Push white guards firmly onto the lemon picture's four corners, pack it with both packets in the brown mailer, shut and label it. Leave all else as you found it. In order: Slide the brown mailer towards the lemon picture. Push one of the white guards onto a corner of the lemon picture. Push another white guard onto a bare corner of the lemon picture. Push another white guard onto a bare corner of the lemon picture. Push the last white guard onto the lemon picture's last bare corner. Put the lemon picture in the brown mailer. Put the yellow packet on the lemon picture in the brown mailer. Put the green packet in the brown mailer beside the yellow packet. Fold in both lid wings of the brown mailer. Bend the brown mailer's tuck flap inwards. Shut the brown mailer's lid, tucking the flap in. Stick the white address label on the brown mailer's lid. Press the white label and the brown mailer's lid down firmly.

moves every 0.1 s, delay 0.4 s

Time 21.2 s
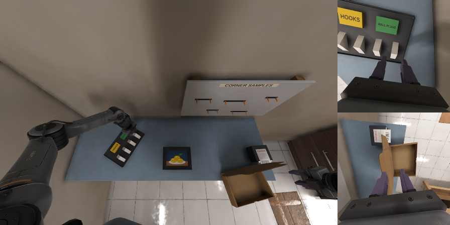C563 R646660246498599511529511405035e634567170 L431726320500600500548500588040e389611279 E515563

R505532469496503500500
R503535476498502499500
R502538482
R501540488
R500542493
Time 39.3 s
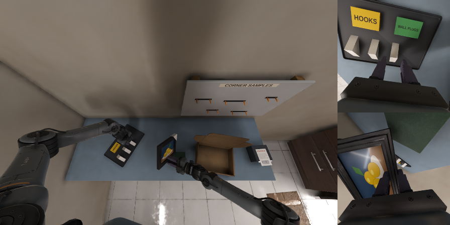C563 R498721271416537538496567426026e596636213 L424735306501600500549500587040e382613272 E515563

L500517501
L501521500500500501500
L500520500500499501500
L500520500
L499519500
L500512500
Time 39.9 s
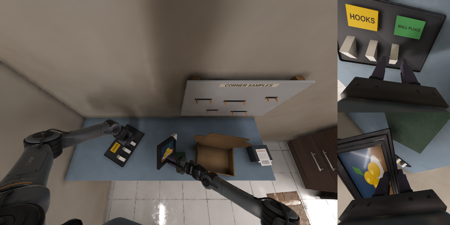C563 R498721271416537538496567426026e596636213 L424740306501600500549500587040e384615272 E515563

hold
hold
L500499501500500500479
hold
hold
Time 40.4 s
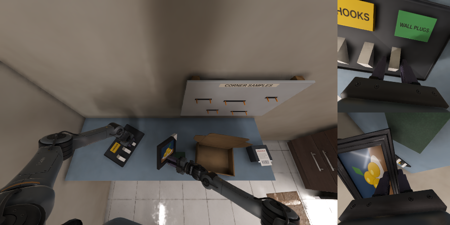C563 R498721271416537538496567426026e596636213 L424749306500600500548500588040e390621272 E515563

L500500500
hold
hold
hold
hold
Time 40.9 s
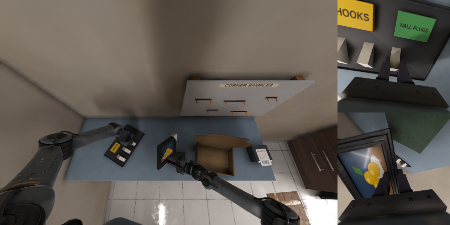C563 R498721271416537538496567426026e596636213 L424749306500600500548500588022e391621272 E515563

L500480500
L502460499500502500500e476475503
L511452499501511497500e474470503
L524451494502521494500
L535449489503530492500
L542448487503536490500
L545447487503538489500
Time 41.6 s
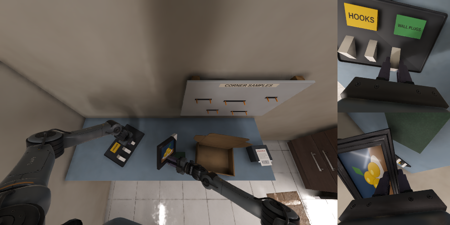C563 R498721271415537538496567426026e596636213 L425738306501600500551499586022e385616272 E515563

L545447486504539489500
L545447485504539489500
L544448485503538489500
L543452486503537490500
L541458485503533491500e511490516
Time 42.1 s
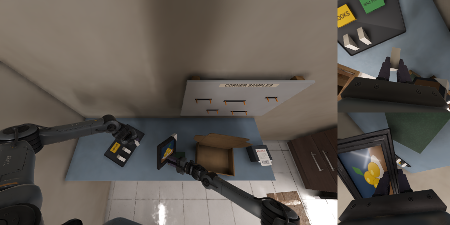C563 R498721271415537538496567426026e595636213 L445709300518598501590483541022e375602273 E515563

L538467485502523493500
L536474485501514496500
L534480485501509497500
L531484487501508498500
L519490492500505499500
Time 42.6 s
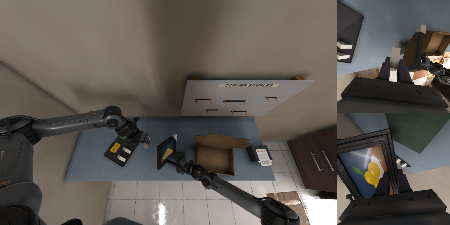C563 R498721271416537538496567426026e595636213 L466686292532594491592466481022e377595279 E515563

hold
hold
hold
R500500500 L502505499
L503510498499500499500
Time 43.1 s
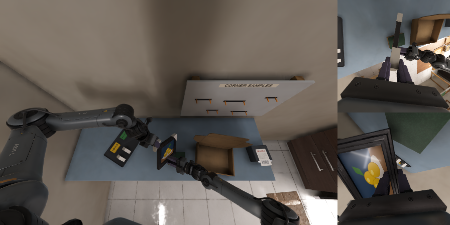C563 R498721271416537538496567426026e595636213 L483675285535593486585462463022e387596286 E515563

R499500499 L504512498
L504512498
L505512498
L505513498
L505513498
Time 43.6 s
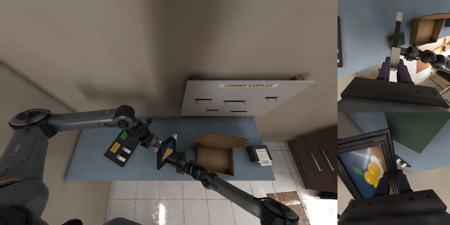C563 R498722271416537538496567426026e595636213 L483678285536592485585461464022e387597286 E515563

L504512499
L503507499
hold
hold
hold
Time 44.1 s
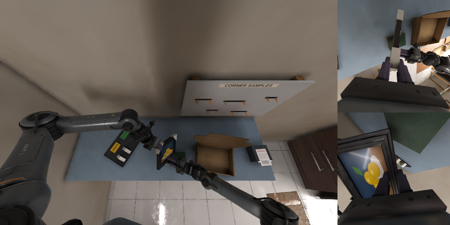C563 R498722271415537538496567426026e595636213 L486685284536592485585461463022e390601286 E515563

L500500501500500500490
hold
hold
R500499500501500500500
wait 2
L500501500
L501503500
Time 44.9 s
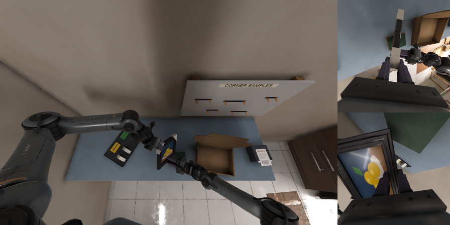C563 R498722271416537538496567426026e595636213 L487686284536592485585461464023e391602286 E515563

L502505500
L503505500
L503506499
hold
L503506499501500500500
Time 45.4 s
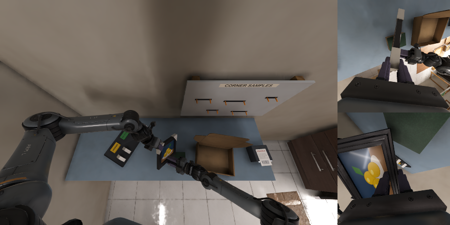C563 R498722271416538539496567426026e595636213 L487687284536592485585461463022e391603286 E515563

hold
hold
L503506499500500500513
hold
hold
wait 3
